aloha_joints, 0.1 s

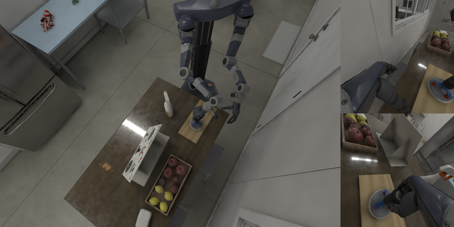R joints 12 69 -64 41 22 -104 110, 636 -263 134, 1 1 -100, 0 -100 -1, 21, tips 17 23 124, 17 72 126, 7 45 63, -10 43 56, -22 42 51. L joints -29 50 28 55 4 -63 21, 664 -53 133, -6 -61 -79, -99 -8 14, 96, tips 15 12 123, 21 -106 124, 4 -106 125, -13 -107 122, -28 -104 102. Torso joints 736. Base. Camera 1100 -509 1425, -40 4 -92, 22 97 -6
[-0.498, 0.865, 0.486, 0.955, 0.071, -1.097, 0.374, 1.00, 0.015, 0.012, 0.123, 0.021, -0.106, 0.124, 0.004, -0.106, 0.125, -0.013, -0.107, 0.122, -0.028, -0.104, 0.102, 0.217, 1.213, -1.109, 0.723, 0.393, -1.816, 1.917, 0.22, 0.017, 0.023, 0.124, 0.017, 0.072, 0.126, 0.007, 0.045, 0.063, -0.010, 0.043, 0.056, -0.022, 0.042, 0.051, 0.736, 0.000, 0.000, 0.000]

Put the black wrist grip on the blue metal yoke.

[-0.499, 0.864, 0.487, 0.958, 0.071, -1.097, 0.374, 1.00, 0.015, 0.012, 0.123, 0.021, -0.106, 0.124, 0.004, -0.106, 0.125, -0.013, -0.107, 0.122, -0.028, -0.104, 0.102, 0.224, 1.214, -1.110, 0.737, 0.394, -1.816, 1.897, 0.29, 0.016, 0.016, 0.124, 0.017, 0.078, 0.126, 0.007, 0.045, 0.066, -0.010, 0.043, 0.058, -0.021, 0.041, 0.051, 0.737, 0.000, 0.000, 0.000]
